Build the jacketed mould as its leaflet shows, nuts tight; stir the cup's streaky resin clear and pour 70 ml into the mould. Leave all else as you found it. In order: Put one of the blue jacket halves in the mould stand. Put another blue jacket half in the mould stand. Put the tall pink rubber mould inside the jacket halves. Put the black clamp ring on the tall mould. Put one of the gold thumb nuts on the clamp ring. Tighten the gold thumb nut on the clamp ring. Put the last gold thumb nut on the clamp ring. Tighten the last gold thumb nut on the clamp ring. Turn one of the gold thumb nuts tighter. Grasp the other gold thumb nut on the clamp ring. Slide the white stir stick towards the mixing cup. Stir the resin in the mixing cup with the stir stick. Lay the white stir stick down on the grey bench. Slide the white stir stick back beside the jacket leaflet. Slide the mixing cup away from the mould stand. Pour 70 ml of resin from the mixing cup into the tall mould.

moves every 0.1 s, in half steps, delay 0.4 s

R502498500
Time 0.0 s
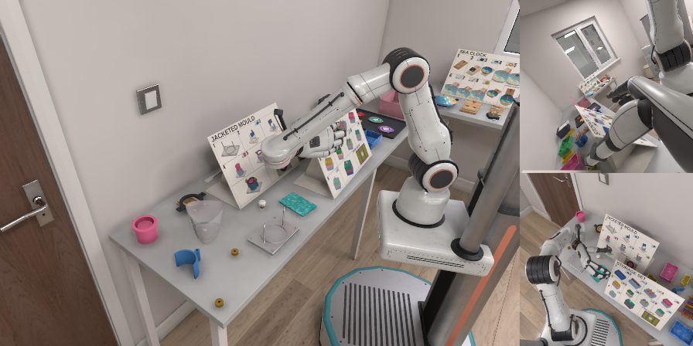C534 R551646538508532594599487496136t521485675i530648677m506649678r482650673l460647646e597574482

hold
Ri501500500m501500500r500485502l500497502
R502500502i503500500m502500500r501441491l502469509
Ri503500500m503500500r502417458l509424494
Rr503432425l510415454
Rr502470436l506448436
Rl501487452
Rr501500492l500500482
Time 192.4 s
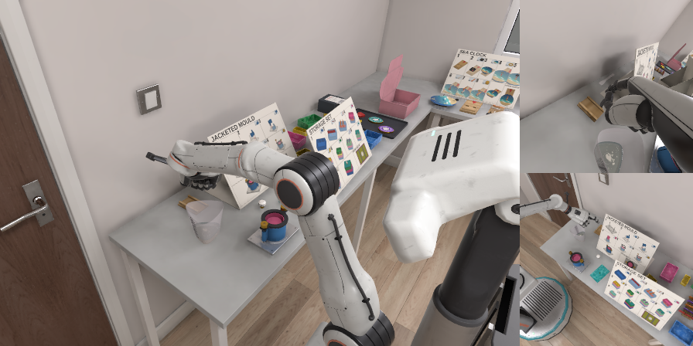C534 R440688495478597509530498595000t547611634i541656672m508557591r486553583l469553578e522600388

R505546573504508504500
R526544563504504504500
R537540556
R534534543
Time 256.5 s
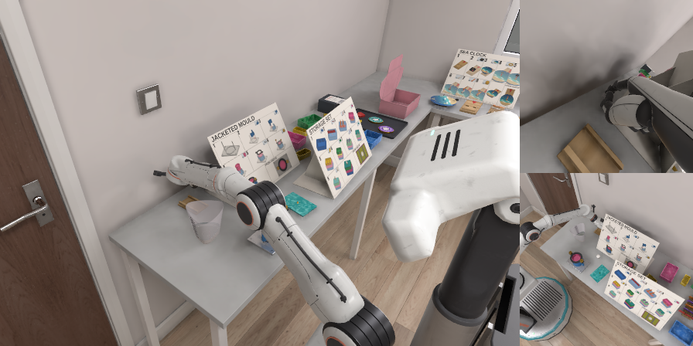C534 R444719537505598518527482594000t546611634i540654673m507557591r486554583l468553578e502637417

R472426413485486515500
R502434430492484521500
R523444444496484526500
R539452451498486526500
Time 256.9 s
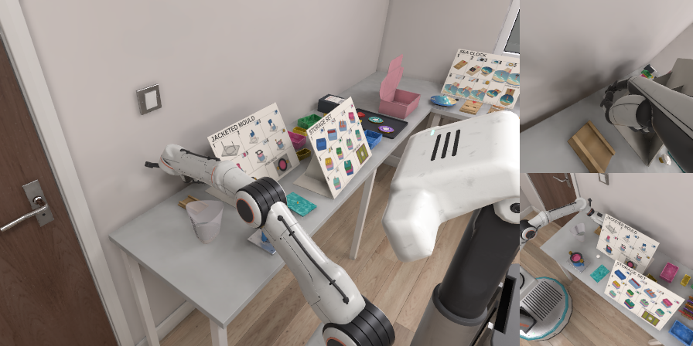C534 R437707528502599511525489596000t546611634i541655673m507558591r486554583l468553578e502631413

R545452452497486530500
R553452453497486532500
R559452451497484534500
R554462457497486530500
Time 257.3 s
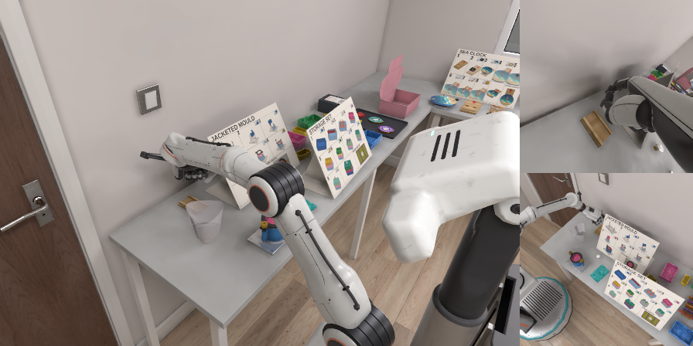C534 R434694512488599505514497599000t546611634i541656672m507557591r486554583l468553578e512612402

R547474466496492524500
R541484470496494520500
R541484470496494520500
R541484470496494520500
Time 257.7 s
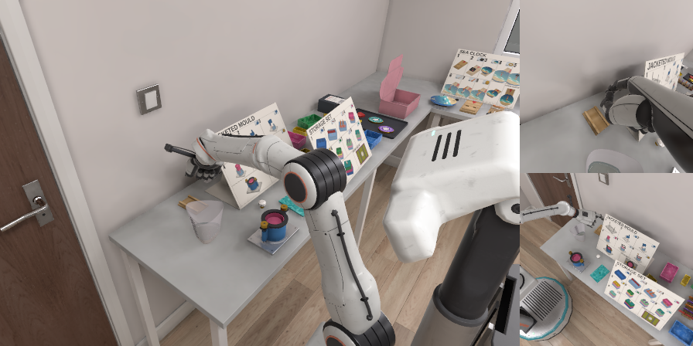C534 R443684501465594502503499600000t546611634i541656672m507557591r486554583l468553578e530597388

R543488470498496518500
R547496468499498516500
R549500466496498518500
R549500466496498518500
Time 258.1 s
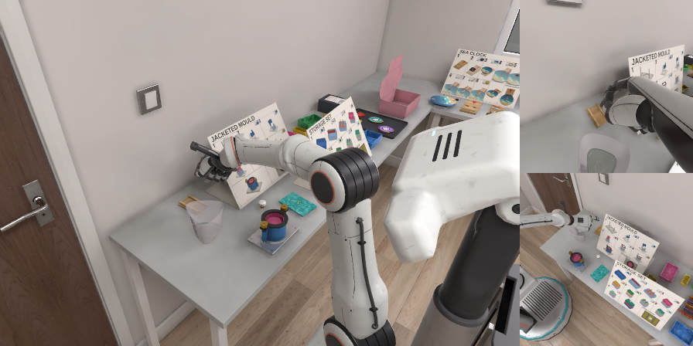C534 R451679494451587498497500600000t546611634i541656672m507557591r486554583l468553578e540592379

R545504468498498518500
R537512471498498518500
R532520475496500518500
R530524479498500518500
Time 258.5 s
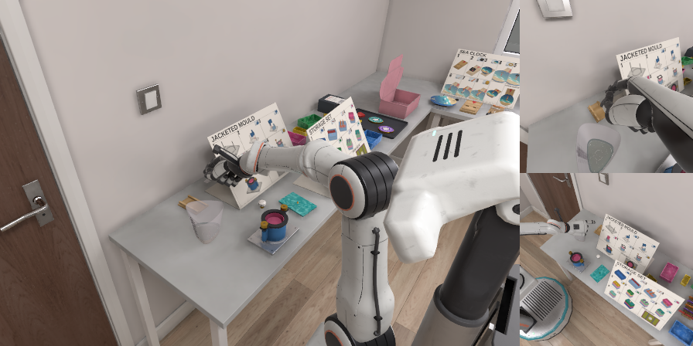C534 R460677487440580496495501600000t546611634i541656672m507557591r486554583l468553578e547589371

R528524478498500520500
R524526480498500520500
R516530483498500520500
R509528491499500516500
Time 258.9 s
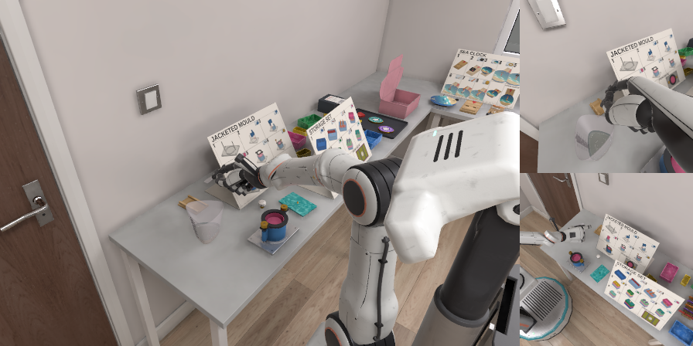C534 R467679481430571495494501600000t546611634i541656672m507557591r486554583l468553578e551588366

R502516496
hold
hold
hold
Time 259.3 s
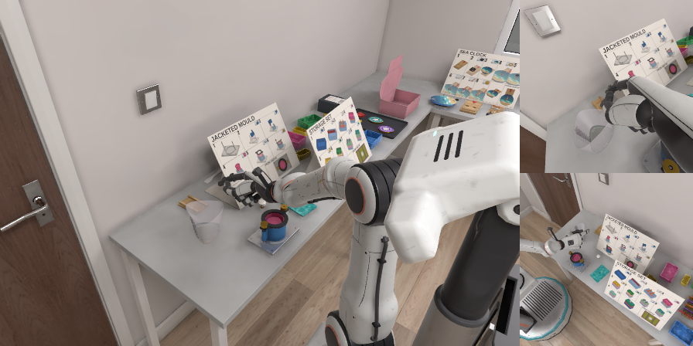C534 R472684477420560495495501600000t546611634i541656672m507557591r486554583l468553578e551588367

hold
hold
R500500498
hold
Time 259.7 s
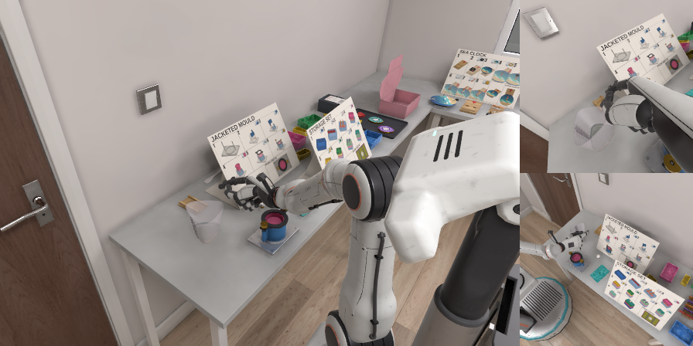C534 R472686476418557495494501600000t546611634i541656672m507557591r486554583l468553578e551588369

hold
hold
Rt500498502
Rt499481521i497499502m500497515r500498505l501500501
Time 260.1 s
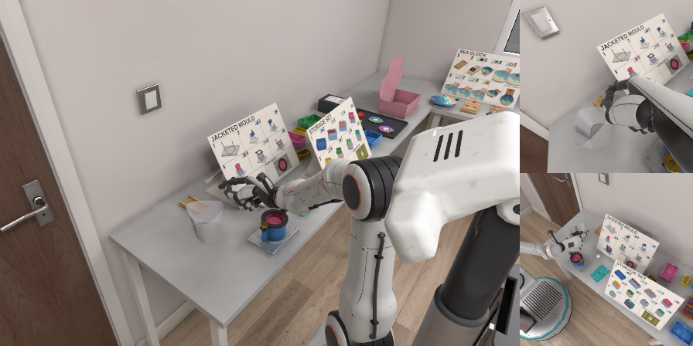C534 R472686476418557495494501600000t546611634i541656672m507557591r486554583l468553578e551588369

Rt493444541i493496503m500510552r500496533l502494514
Rt485407541i491491505m499552579r497532578l500504552
Rt481401520i493494503m497581565r495579581l495549573
Rt482432500m496569530r497596548l487594550
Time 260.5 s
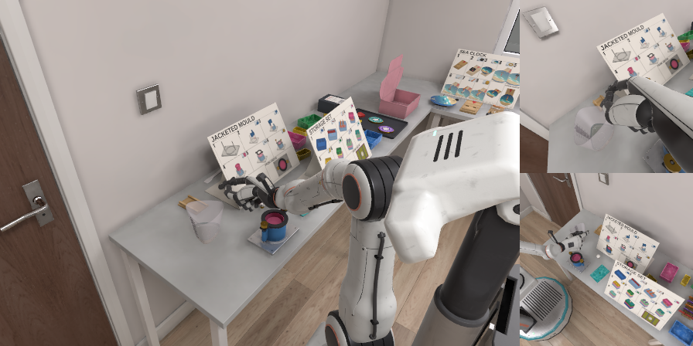C534 R472686476418557495494501600000t546611634i541656672m507557591r486554583l468553578e551588369

Rt489465493m501535505r499564510l493585513
Rt495487496m501521500r501526498l500540493
Rm502513500r500508498l500513493
Rr500503499
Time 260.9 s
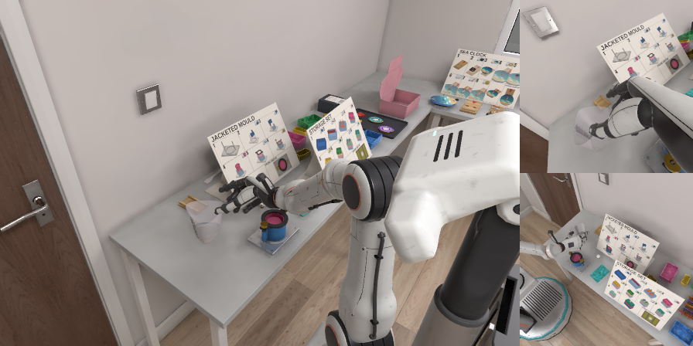C534 R472686476418557495494501600086t532519682i531649677m505604673r483584663l467559635e551588369

hold
hold
hold
hold
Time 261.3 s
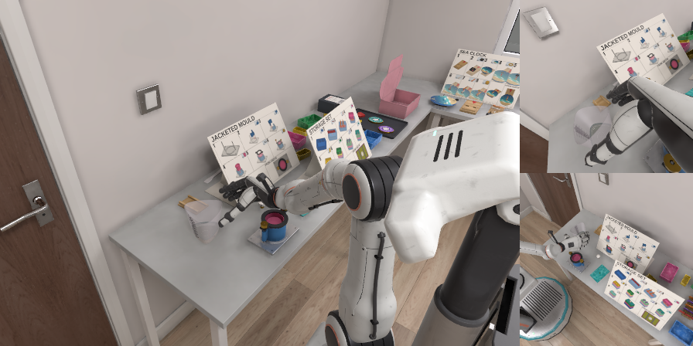C534 R472686476418557495494501600136t521485675i530648677m506648678r482649673l461642649e551588369

hold
hold
hold
hold
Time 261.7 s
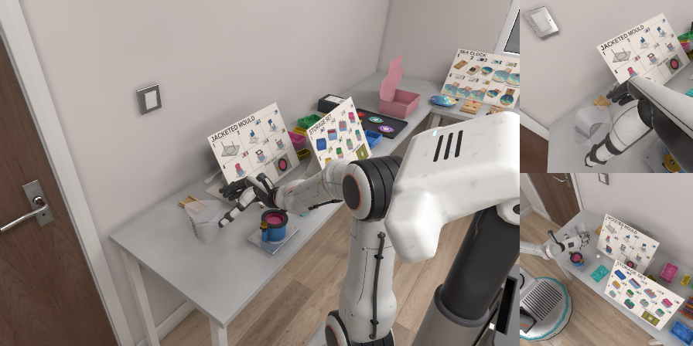C534 R472686476418557495494501600136t521485675i530648677m506649678r482650673l461642648e551588369

hold
hold
hold
hold
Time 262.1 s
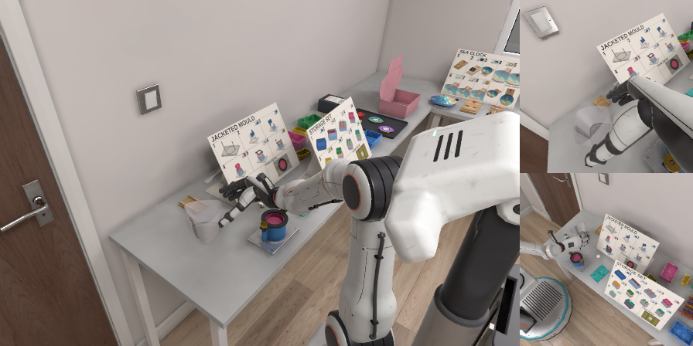C534 R472686476418557495494501600136t521485675i530648677m506649678r482650673l461642648e551588369

hold
hold
hold
hold
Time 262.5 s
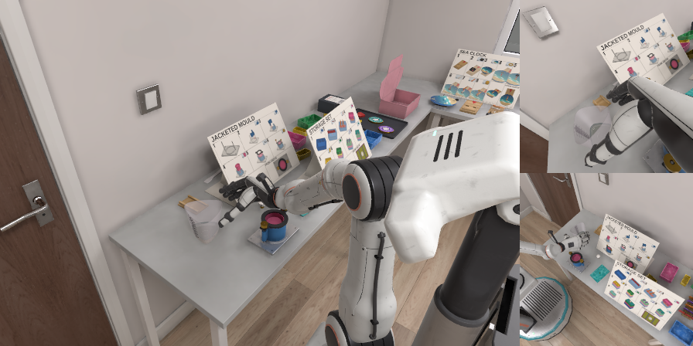C534 R472686476418557495494501600136t521485675i530648677m506649678r482650673l461642648e551588369

hold
hold
hold
hold
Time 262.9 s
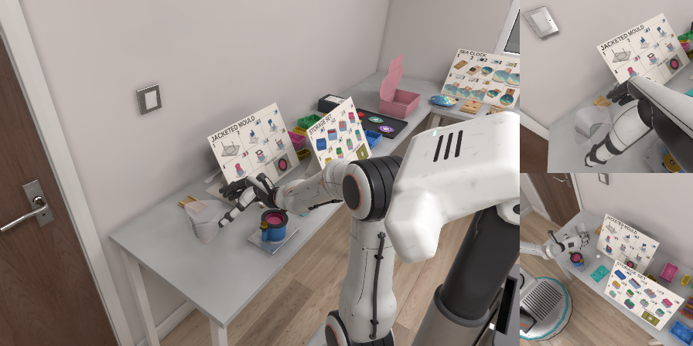C534 R472686476418557495494501600136t521485675i530648677m506649678r482650673l461642648e551588369

hold
hold
hold
hold
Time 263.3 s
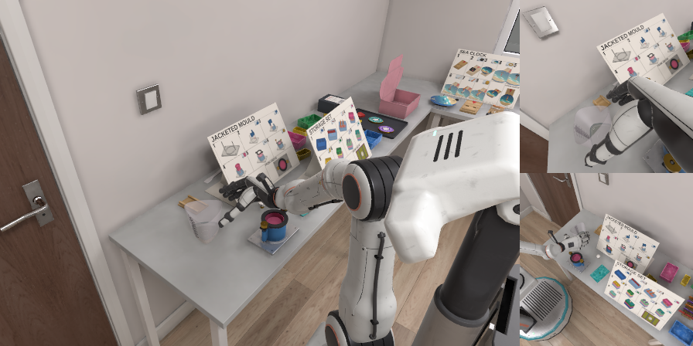C534 R472686476418557495494501600136t521485675i530648677m506649678r482650673l461642648e551588369

hold
hold
hold
hold
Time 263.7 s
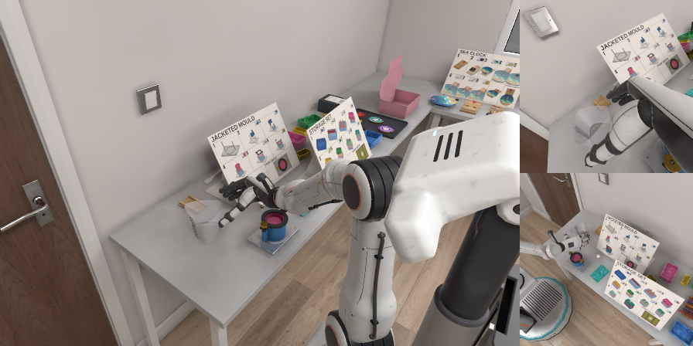C534 R472686476418557495494501600136t521485675i530648677m506649678r482650673l461642648e551588369

hold
hold
hold
hold
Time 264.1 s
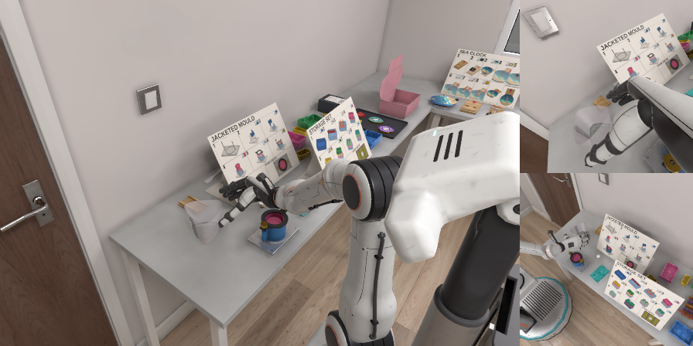C534 R472686476418557495494501600136t521485675i530648677m506649678r482650673l461642648e551588369

hold
hold
hold
hold
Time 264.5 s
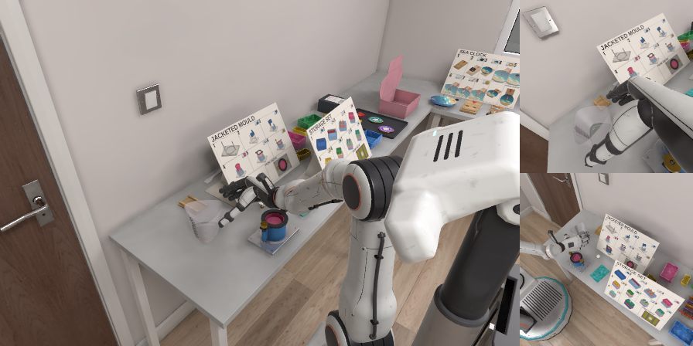C534 R472686476418557495494501600136t521485675i530648677m506649678r482650673l461642648e551588369

R492506499
R482516500502500500500
R468528501
R456534500
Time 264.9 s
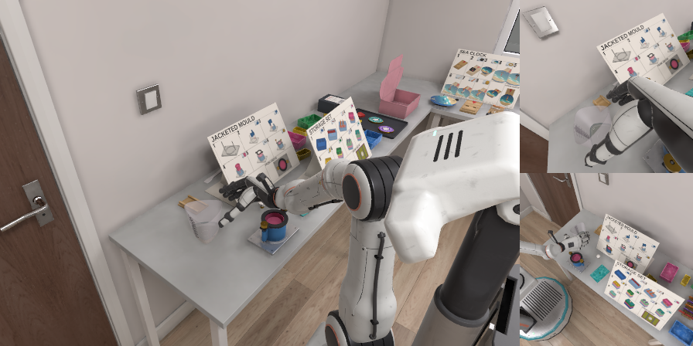C534 R472686476418557495494501600136t521485675i530648677m506649678r482650673l461642648e551588369

R450536497
R452534496
R462528497
R472520497
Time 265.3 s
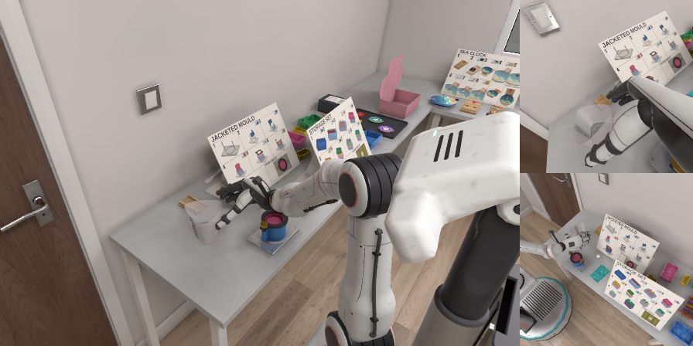C534 R468690476418557495494501600136t521485675i530648677m506649678r482650673l461642648e549589373

R482510498
R488506497
hold
hold
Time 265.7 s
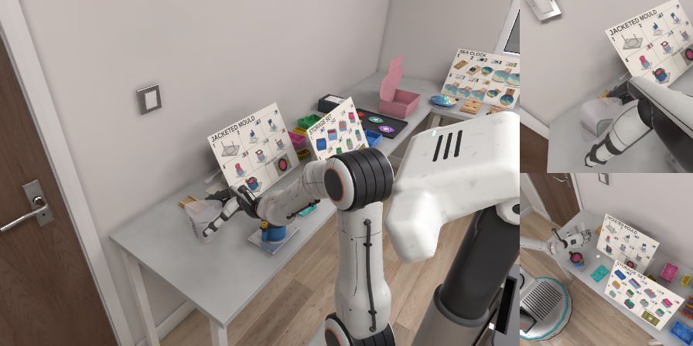C534 R458697476418557495494501600136t521485675i530648677m506649678r482650673l461642648e544591380

hold
hold
hold
Ri499502499
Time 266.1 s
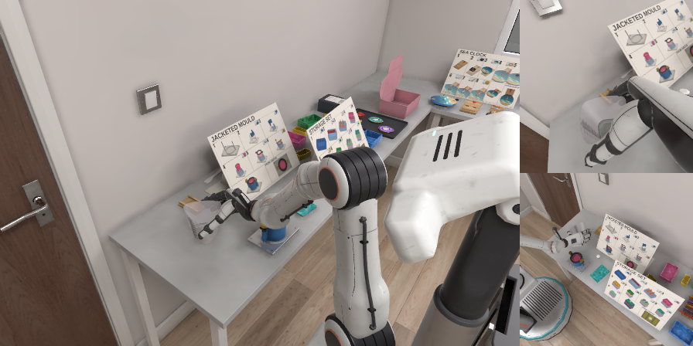C534 R455699476418557495494500600136t521485675i530648677m506649678r482650673l461642648e543592381

Rt500511502i500499500m500495500r500495500l500494503
hold
Rt500509501m500495500r500495500l500494503
Rt500500501m500495500r500495500l500495502
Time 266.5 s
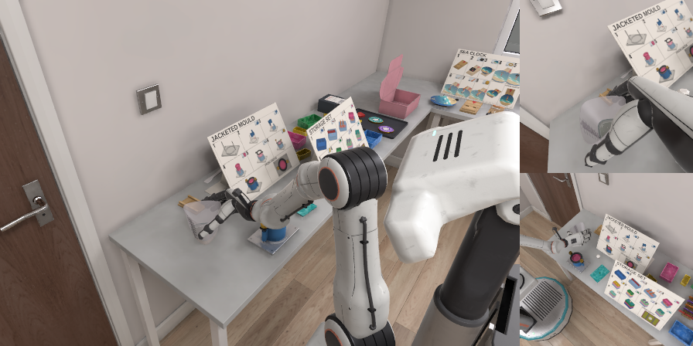C534 R455699476418557495494500600136t521485675i530648677m506649678r482650673l461642648e543592381

Rm500495500r500495500l500496502
Rm500495500r500495500l500497501
Rt500499500m500495500r500495500l500497501
Rm500495500r500495500l500494501
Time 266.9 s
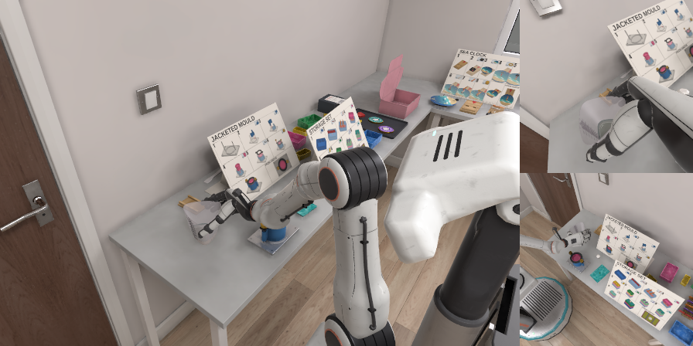C534 R455699476418557495494500600132t521492676i530644678m506644678r482645673l461635652e543592381

Rm500495500r500495500
Rm499495500r500495500
Rm499495500r500495500
Rm500495500r500495500
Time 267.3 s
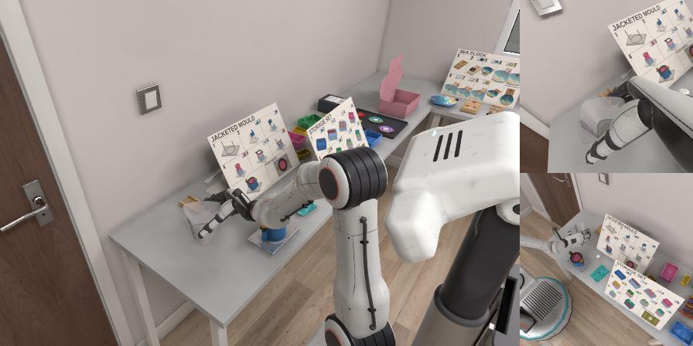C534 R455699476418557495494500600130t521489677i530643679m506638678r482638672l462627655e543592381

Rm500495500r500495500l498505498
Rm500495500r500495500l498509498
Rm500495500r500495500
Rm500495500r500495500l499508498
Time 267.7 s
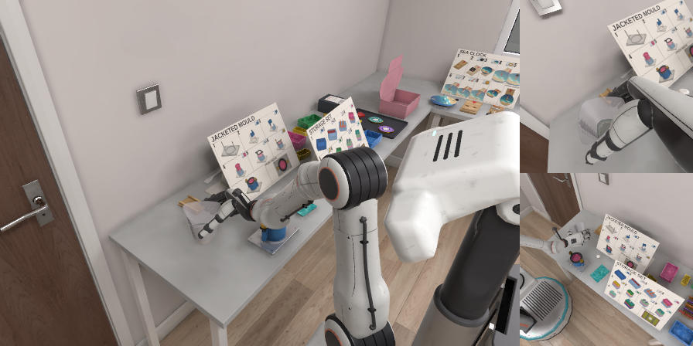C534 R455699476418557495494500600127t521488676i530642679m505631678r482632672l463619657e543592381

Rm500495500r500495500
Rm500495500r500495500
Rm500495500r500495500
Rt500503501i500503499m500499500r500508500l500503499
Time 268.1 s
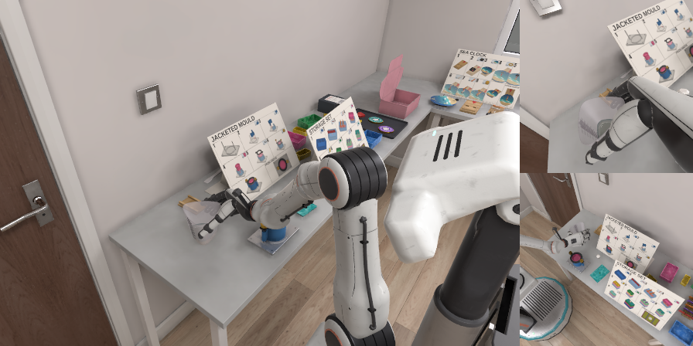C534 R455699476418557495494500600124t521488676i530642679m506625678r483625672l461624656e543592381

Rt500514503i500499500m500498499
Rt500524504i500494501m500496499
Rt501525504i500492502m500493499l500499500
Rm500491499l500499500
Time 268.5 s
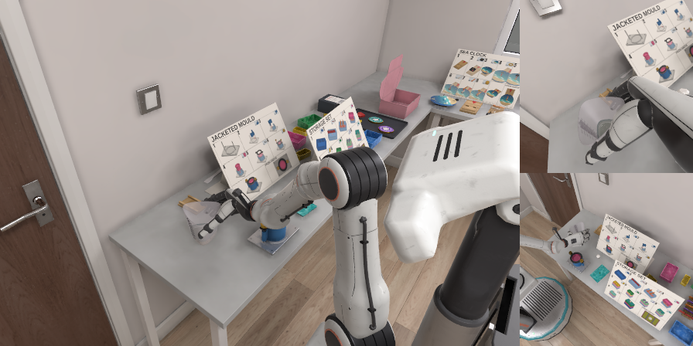C534 R455699476418557495494500600122t521488676i530642679m506620678r483619672l461628655e543592381

Rt501509501i500499500m500491499r500499500
Rt500507500i500499500m500497500
Rt500507499r500498500l500500501
R500498500502498500500t500505499i500500499r500498500l500499501
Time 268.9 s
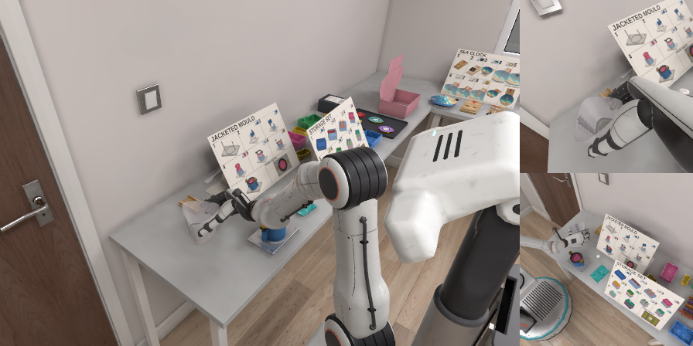C534 R455699476418557495494500600098t521505680i530632681m506618677r483628672l461630654e543592381

R500498502502492500500t500500499m500498500r500498500l500497501
R499498506500484502500i500500499m500496500r500497500l500499500
R501498510500476502500t500500499r500497500l500498501
R501498514500470500500t501501499i500499499r500497500l500498501
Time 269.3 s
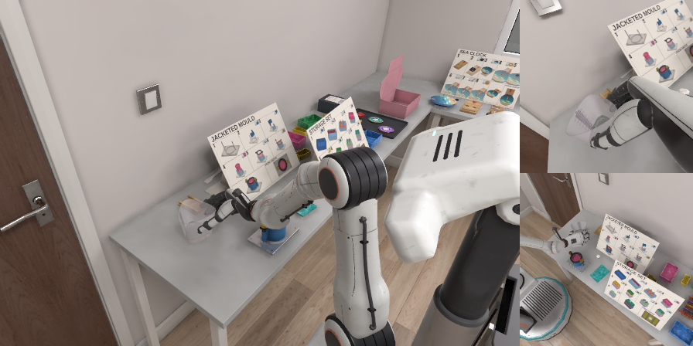C534 R455699476418557495494500600084t521516681i530630682m505612677r483627672l461630654e543592381

R499498514500466500500t501502499i500498499m500498500r500497500
R499498512500466500500t500503499i500496499m500496500r500495500l500499500
R499498512500466500500t500505498i500495499m500494499r500494500l500502499
R497498512500466500500t500505498i500495499m500493499r500493500
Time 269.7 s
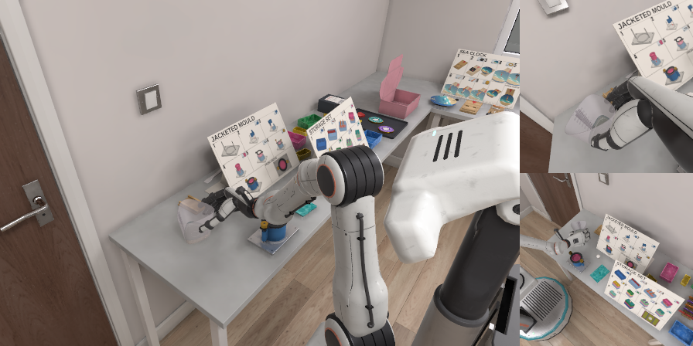C534 R455699477419557487483500599083t521516679i530630681m505610677r483624672l461628655e543593386

R495498514500468500500t500510498i500491499m500489499r500491500
R495498512500468500500i500491499m500489500r500489500
R495496512500468502500t500508499i500491499m501489500r500489500
R495498510500472502500t500506499i500493499m501490500r500489500
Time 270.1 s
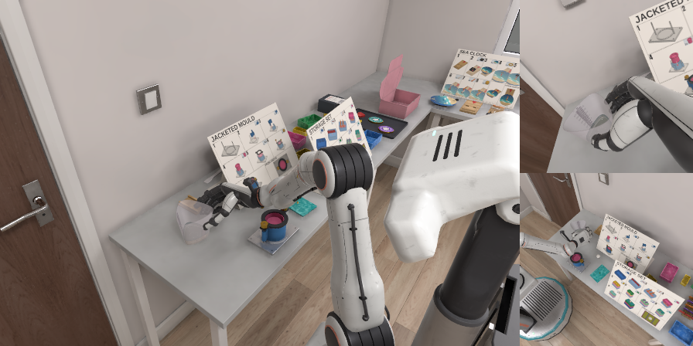C534 R454699479425558466459500591075t522519678i530625679m505606677r483618672l461623656e542598397

R495498506500480500500t500506500i500493500m500492500r500491500
R498498502500490500500t500507500i500493500m500493500r500492500
Rt500508499i500493500m500493500r499494500
Ri500494500m500494500r499494500
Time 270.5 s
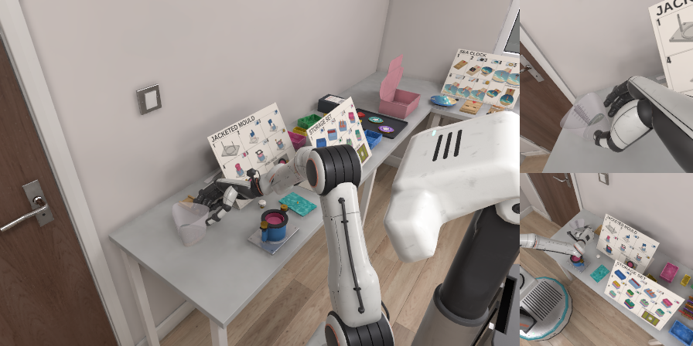C534 R454699480436558449438500578054t522529676i530614678m506593677r483605672l462623656e540606409

Rt500501500i500497500m500495500r500494500
Rt500498501i500498500m500496500r500494500
R502496498t500499500i500499500m500499500r500499500l500503499
R504492500t500501500i500501500m500502500r500503500l500501500
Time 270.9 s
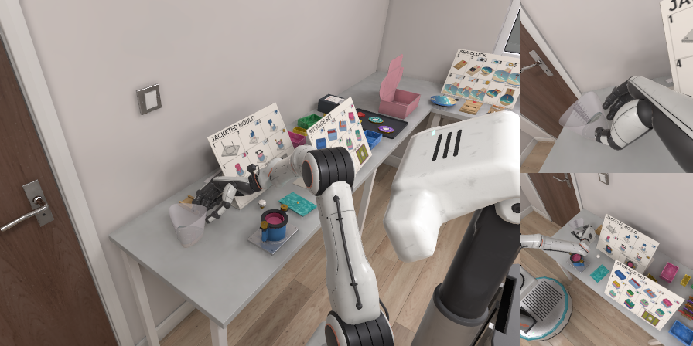C534 R454699481442558443430500572037t522536676i529606678m506583677r483595672l462623656e539609413

R508488505t500501499i500502500m500504500r500505500
R513482509t500496500i500505500m500508500r500506500l500505499
R519476510502506500500t500488501i500510500m500515500r500513500l501506498
R526470504504518496500t500482501i500514500m500522500r500520500l500513495
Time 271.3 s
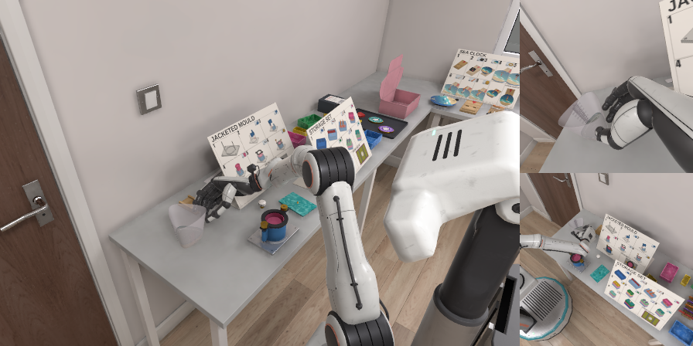C534 R454699481441557443430500572032t522537676i529603678m506578677r482588673l461623656e539609413

R531468495507532493500t500479501i500517500m500527501l499518492
R530468485507540491500t500480501i500517500m500527501r500517500l500513494
R524474480507538491500t500481500i500517500m500522501r500519500l499509495
R516482483505528492500t500482500i500517500m500521500r500520500l499508496
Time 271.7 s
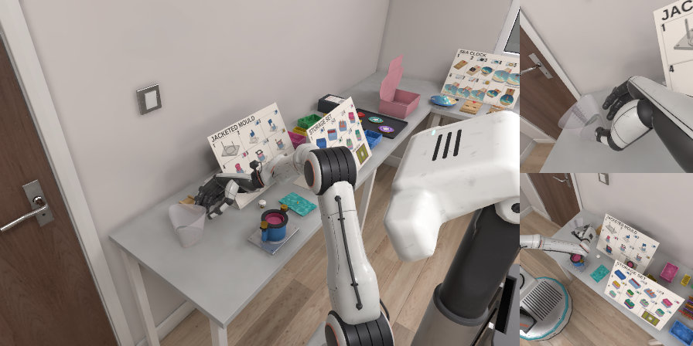C534 R456696483440558444432500573044t522533675i529609678m506588677r482597673l461626655e541608412

R509490491503516494500t500482500i500515500m500519500r500518500
R504496496t500484499i500510499m500518500r500517500l499506497
Rt500490498i500505499m500515500r500515500
hold
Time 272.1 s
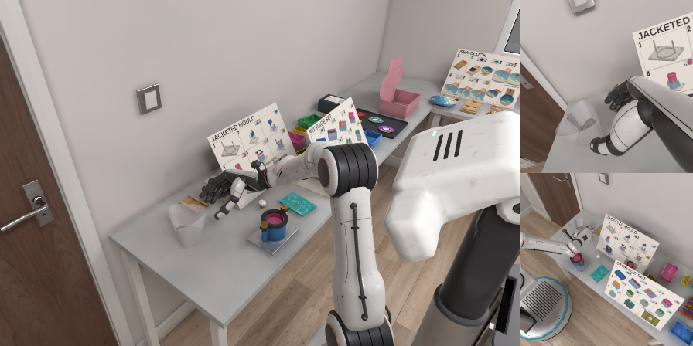C534 R462690483431563464453499588098t521507677i530631678m506621678r482622673l462640650e545596394

R500498498500500500500
hold
hold
hold
